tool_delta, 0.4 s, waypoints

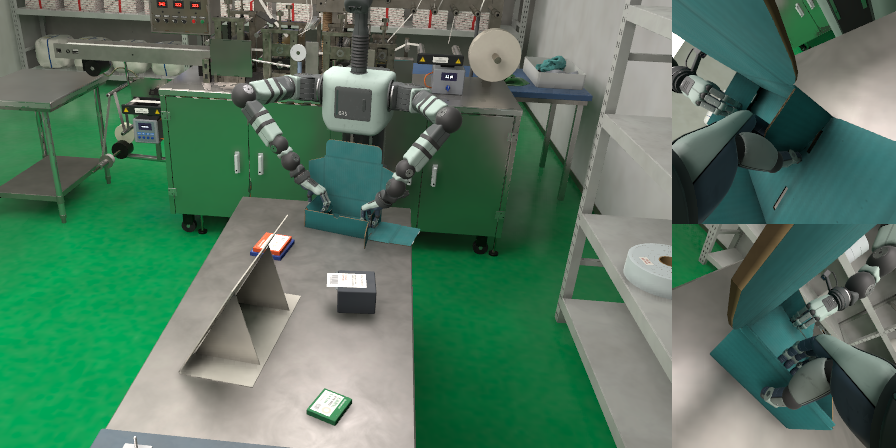R -35 964 2120, 5 100 -2, 94 -6 -35, 39, tips 13 15 105, 18 65 105, 3 68 105, -10 64 102. L 162 998 2056, 0 100 0, 82 0 -57, 0, tips 14 -30 106, 19 -40 105, 3 -42 104, -10 -38 101. Base. Camera 1814, 1 44 90, 100 -3 0

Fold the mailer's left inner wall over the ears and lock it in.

R499494509507500500486t500508499i500493499m500495499r500500500 L503500512501501500500t501482494i498507497m500501500r500500500 B500500500
